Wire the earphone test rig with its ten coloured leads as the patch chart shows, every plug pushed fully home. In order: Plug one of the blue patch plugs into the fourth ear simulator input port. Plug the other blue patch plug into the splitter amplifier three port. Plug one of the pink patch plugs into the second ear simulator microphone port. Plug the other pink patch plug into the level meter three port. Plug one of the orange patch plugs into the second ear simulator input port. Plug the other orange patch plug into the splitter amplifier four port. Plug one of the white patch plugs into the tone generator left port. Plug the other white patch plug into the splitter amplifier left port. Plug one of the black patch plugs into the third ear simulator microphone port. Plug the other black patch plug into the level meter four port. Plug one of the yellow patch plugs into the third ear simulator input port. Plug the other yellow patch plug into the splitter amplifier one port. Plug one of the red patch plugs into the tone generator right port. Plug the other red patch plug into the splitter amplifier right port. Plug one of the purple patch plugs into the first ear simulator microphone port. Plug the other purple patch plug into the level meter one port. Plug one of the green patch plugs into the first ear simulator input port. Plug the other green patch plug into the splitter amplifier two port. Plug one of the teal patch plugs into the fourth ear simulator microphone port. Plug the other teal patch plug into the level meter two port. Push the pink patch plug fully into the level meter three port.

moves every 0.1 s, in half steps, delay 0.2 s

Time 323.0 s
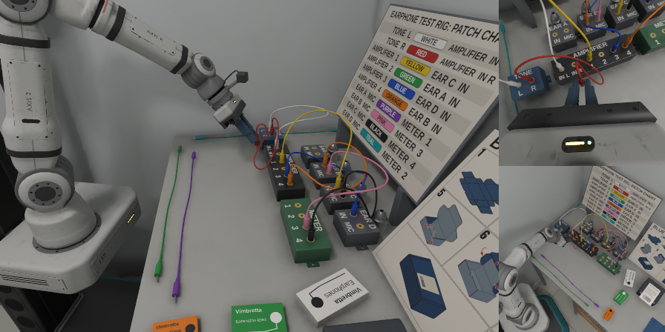C532 R504601440562578491485500401010e394508409

R550508505500486500500
R540506505500494500500
R521504504
hold
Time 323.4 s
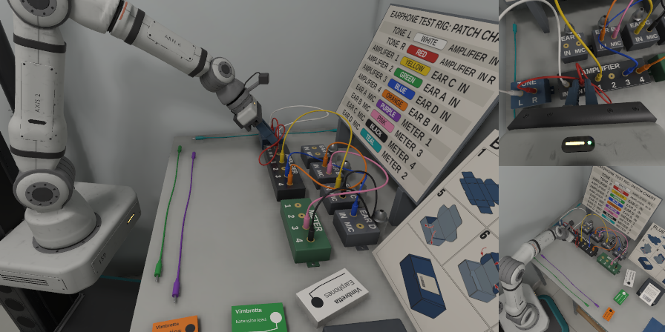C532 R517602441563578500500500400010e404511411

hold
hold
hold
hold
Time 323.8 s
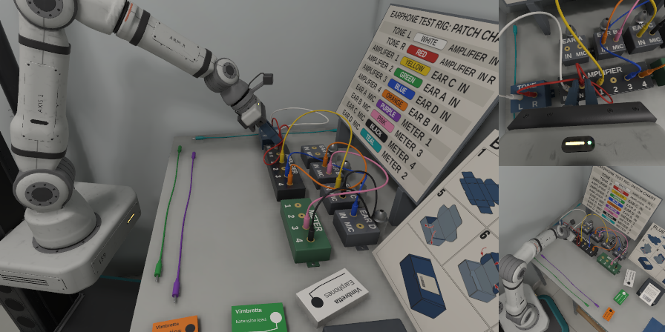C532 R518602442563578500500500400010e405511411

hold
hold
hold
hold
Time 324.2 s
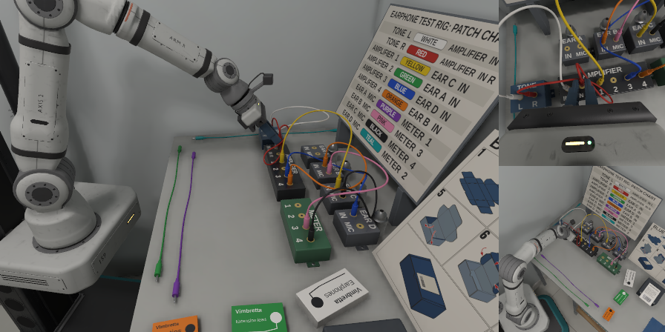C532 R518602442563578500500500400010e405511411

R502508502
R503516504
R503518504
R500514500
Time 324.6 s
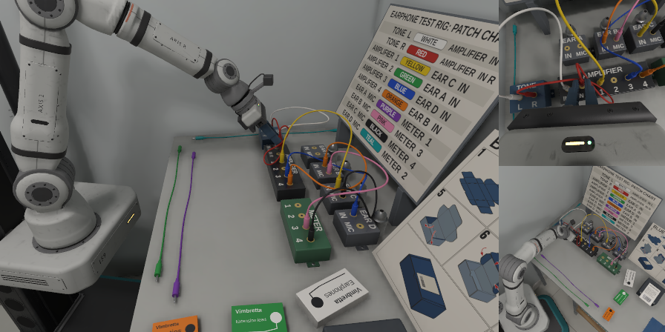C532 R518604442563578500500500400010e406511412

R500514500
R500514500
hold
R500506500500498500500
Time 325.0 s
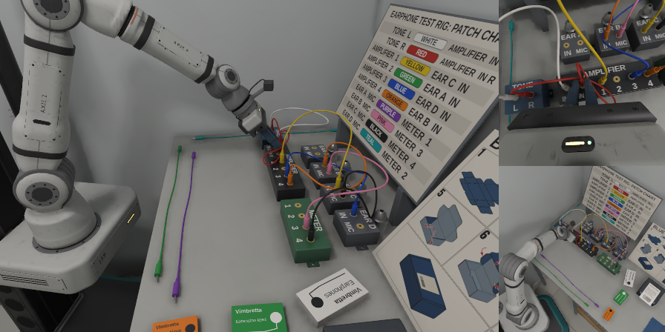C532 R518607442563578500500500400010e407512412

hold
hold
R502512500
R502518500
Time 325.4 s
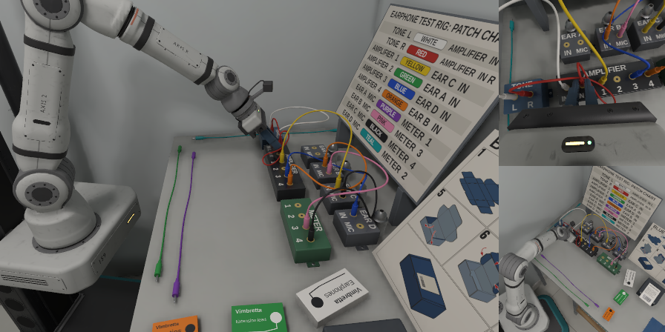C532 R518607442563577500501500400010e407512412

R502522500
R500526500
R500532500
R500534500
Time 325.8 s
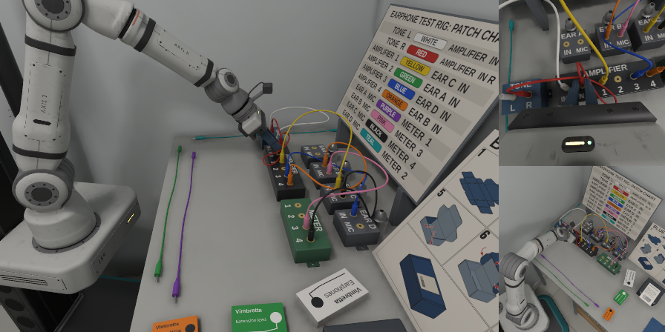C532 R518608442564576501501500400011e408512413

R500526500
hold
hold
R500514500
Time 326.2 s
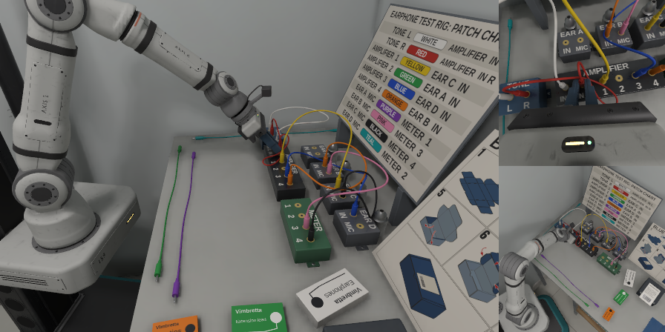C532 R518610442565576501501500400010e409512413

R500506500
R500504500
R500504500500500502510
hold
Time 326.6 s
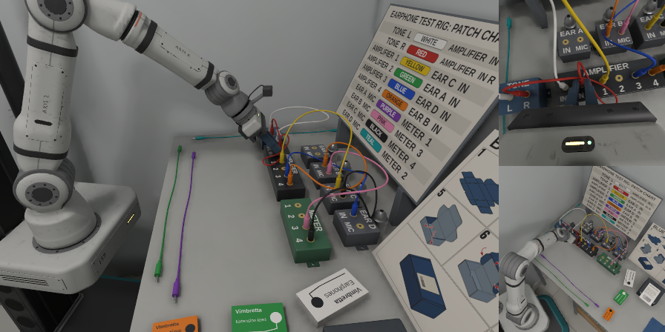C532 R518610442564577501501500400010e409512413

hold
hold
hold
hold
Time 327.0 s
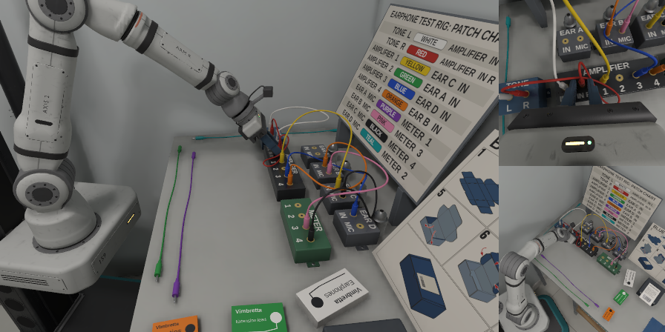C532 R518610442563577501501500400020e409512413

hold
R486482501498504502500
R473466499499508506500
R467466500501514514500
R469480500502520522500
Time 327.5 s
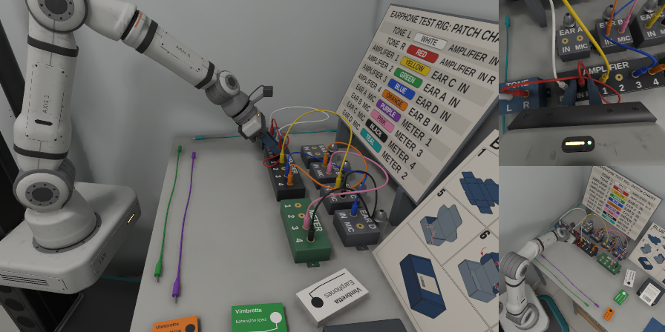C532 R517609442563578500500500400020e408512413

R469492500503524526500
R467496498505526528500
R465500498507526527500
R465502498507526527500
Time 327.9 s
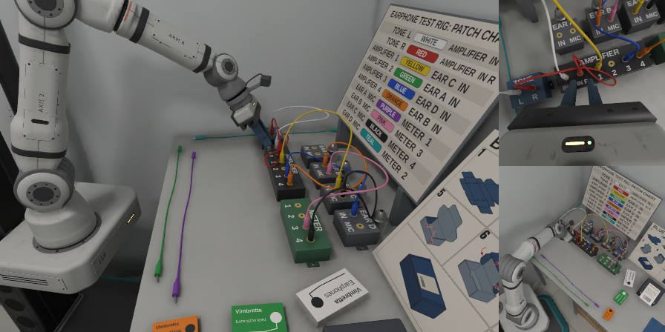C532 R510604442551586493486500401020e404511412

R465502496507526527500
R465502496509524525500
R465502498511524524500
R465502498511526524500
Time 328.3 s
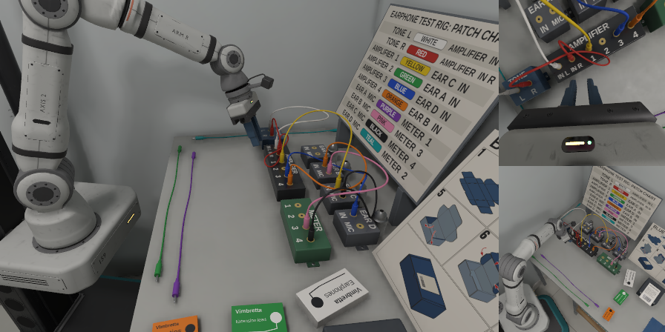C532 R502604441528595489465500406020e406511413

R465502498513526524500
R465502496515526524500
R465500496517526523500
R465502498516526521500
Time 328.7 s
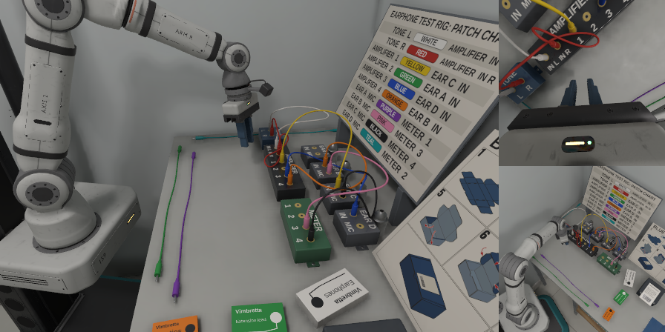C532 R494605441509599495448500415020e408512412

R465502498516524521500
R465502496518524521500
R465502496520526519500
R463502499520526519500
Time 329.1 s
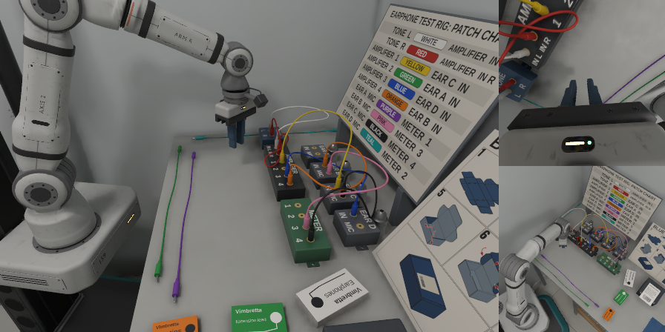C532 R488605440495600505434500425020e408512410

R463502499520524519500
R467504498521524516500
R465502496523526514500
R465500496523526514500
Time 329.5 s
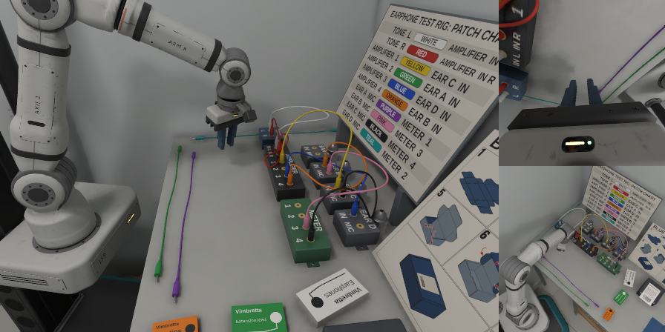C532 R479606440483596524420500441020e406511406

R465502498523526514500
R465502498525524512500
R463502499526524509500
R463502497526526509500
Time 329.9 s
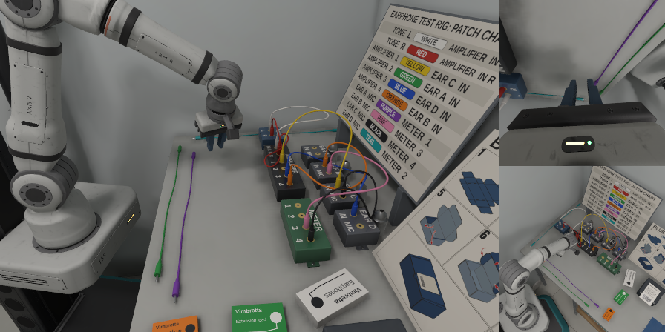C532 R472606439480588543409500458020e401509403

R465502496526526509500
R467502498526524507500
R467502498523522506500
R471502497521520504500
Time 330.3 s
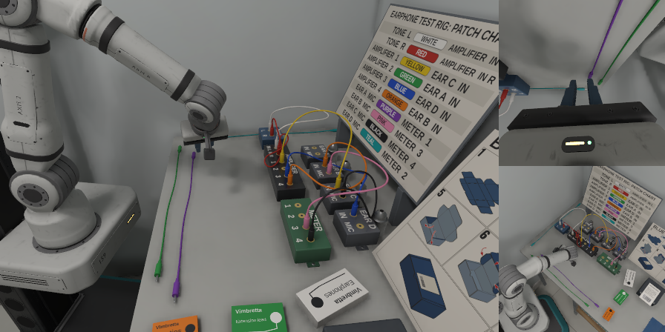C532 R465606438484578561404500474020e397508400

R477500498517518503500
R484500499513512502500
R490500500506506501500
hold
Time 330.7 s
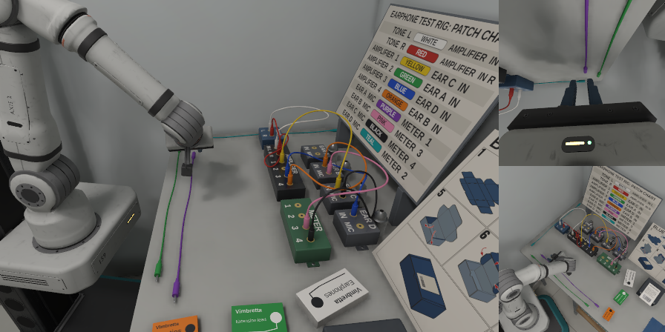C532 R458607438493566575400500490020e392507399

hold
hold
hold
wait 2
R495514517
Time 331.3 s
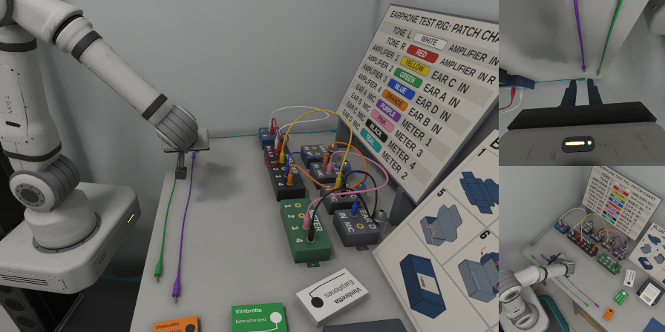C532 R457607438494564576400500492020e391507399

R491528536
R490538553
R490544557
R494542552
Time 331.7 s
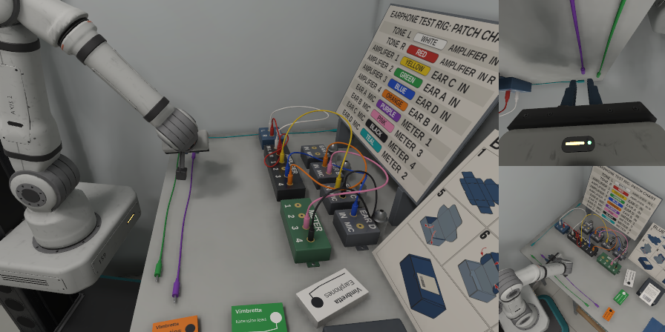C532 R456611443493565576400500491020e393507399

R495536540
R497528525
R500522512
R501512506
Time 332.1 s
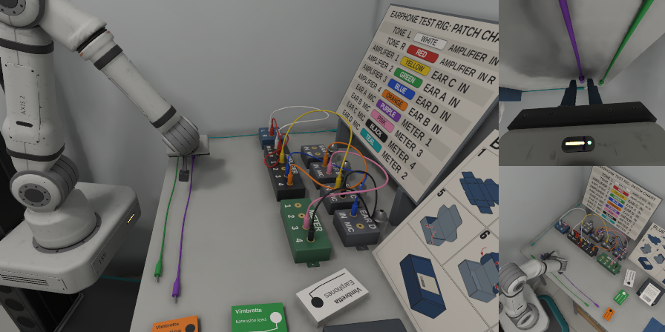C532 R454619453493565576400500491020e399509402

R500510502500500500480
hold
hold
hold
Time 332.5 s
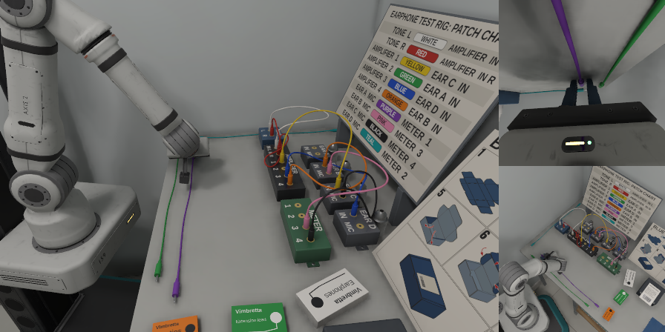C532 R454621454492564577400499491014e402509403

hold
hold
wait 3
R511490502493498497500
R516470499489492496500
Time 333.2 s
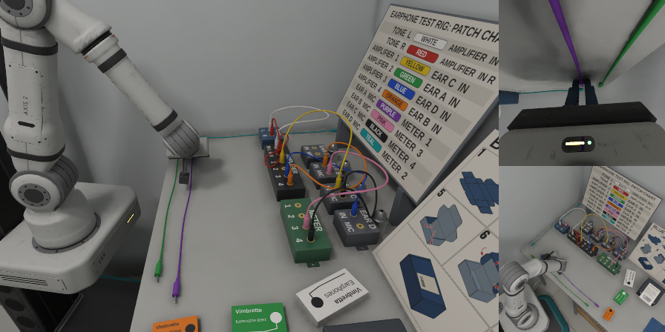C532 R454621454492564577400499491010e402509402

R514454497483482497500
R513450493479476496500
R519456492475474495500
R524462489475472495500
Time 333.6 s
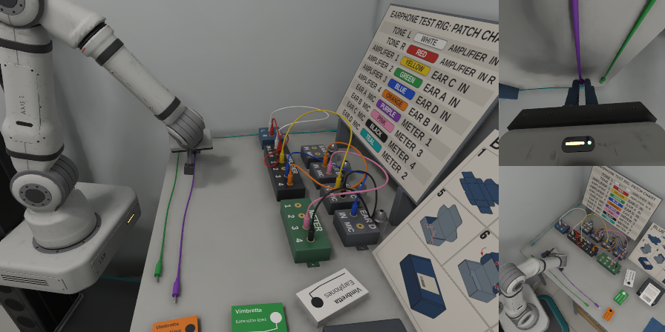C532 R457614454487571569402500482010e396508403

R530468488476472492500
R536472487476472492500
R538474487476472490500
R540476486477472488500
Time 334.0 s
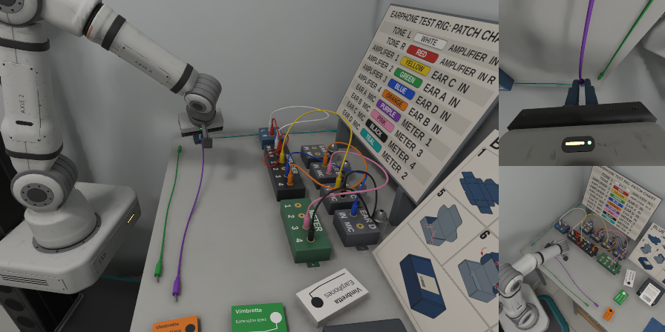C532 R461607452480582554407500464010e396508404

R540476484479472486500
R540476484479474486500
R542476486479474486500
R542478486479472484500
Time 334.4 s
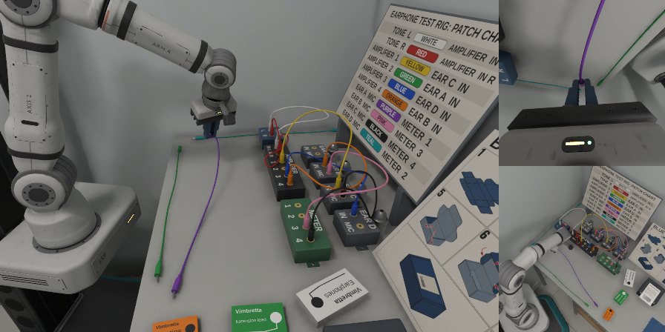C532 R471600448478592532418501443010e401509407

R540478484481472483500
R540476484482472481500
R540476484482472481500
R540476486484472481500
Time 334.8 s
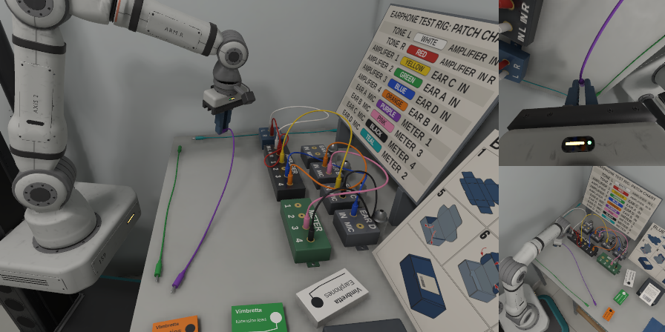C532 R480595445485598515431500428010e404510409

R540478486484472479500
R542476484486472478500
R542476486488474478500
R540476486487474476500
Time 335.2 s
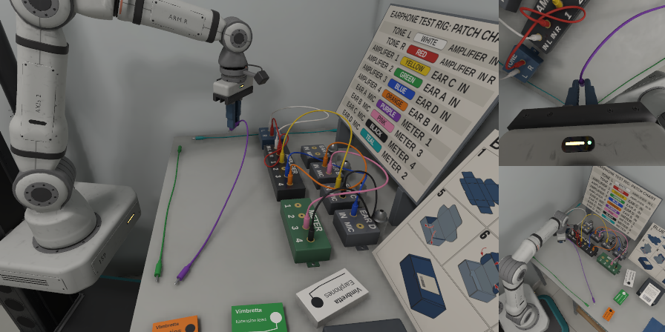C532 R489591442499600501448500415010e404510410

R540476486489472476500
R540476484491472475500
R542478484491472475500
R540478486493472475500
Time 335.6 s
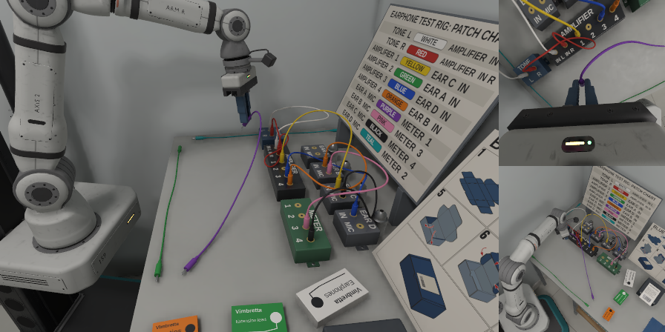C532 R498585439516598494467500406010e402510410

R541480488495472474500
R543482488495472474500
R543482492497472474500
R544486494499472474500
